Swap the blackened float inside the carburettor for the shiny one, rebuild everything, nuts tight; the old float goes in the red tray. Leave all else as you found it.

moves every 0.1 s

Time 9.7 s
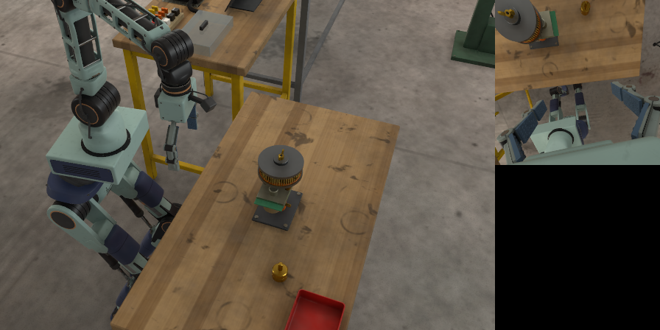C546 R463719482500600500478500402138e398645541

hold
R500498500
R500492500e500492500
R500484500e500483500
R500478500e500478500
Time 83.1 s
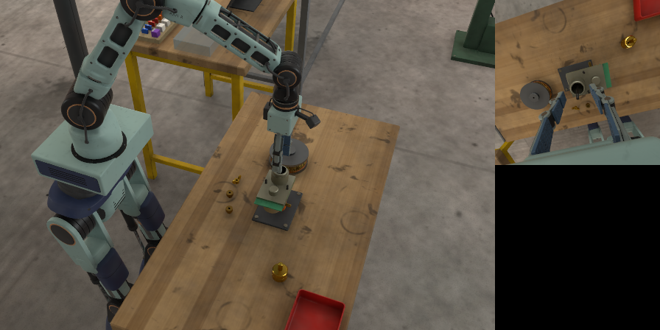C546 R525743499500600500464500407058e449631508

hold
hold
R499509500
R499517500
R500523500
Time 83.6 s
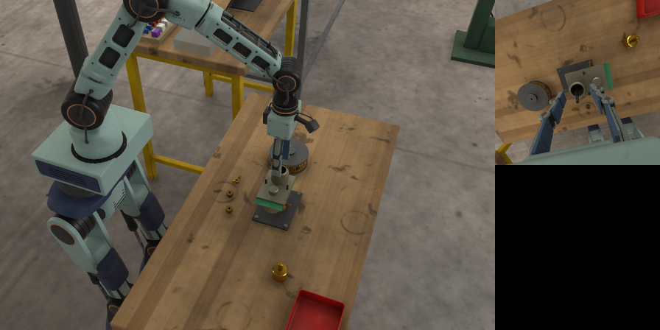C546 R525748499500600500464500407058e450632508

R501524500
R500522500
R499517500
R499510500
hold
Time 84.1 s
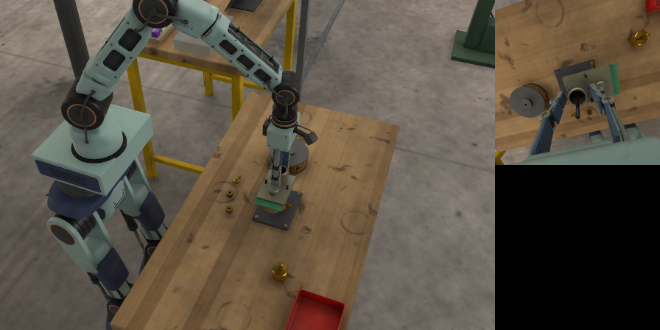C546 R525757500500600500464500407058e455635508

R500501500
R500501500500500500480
hold
hold
hold
hold
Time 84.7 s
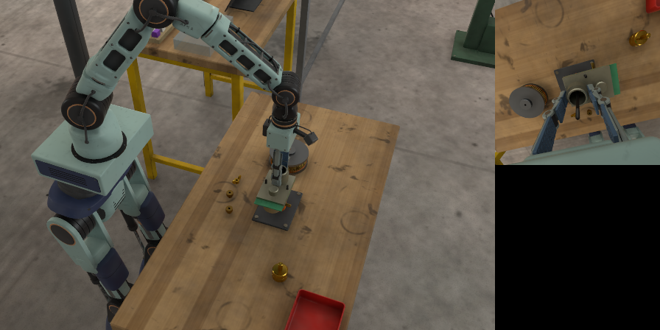C546 R525757499500600500464500407048e455636508

hold
hold
hold
R500486500
R500470500
R501456500
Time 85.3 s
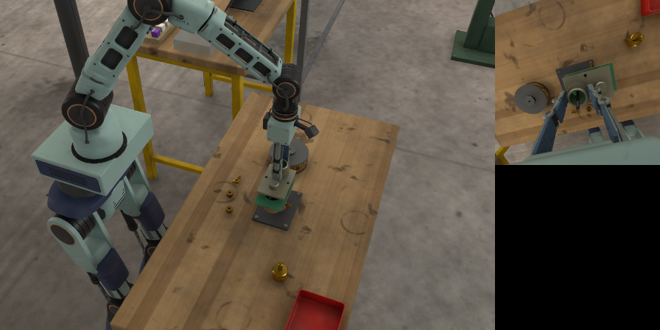C546 R525751500500600500464500407047e452634508

R500449500
R500447500
R500448501
R497459508
R495470517
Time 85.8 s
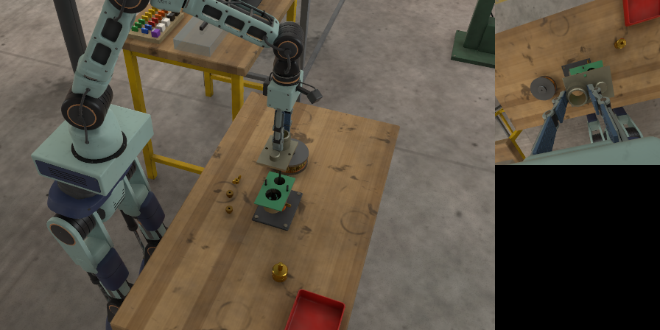C546 R524724502500600500464500407047e442627509

R490490530
R486506541
R485519545
R486525542
R486531541
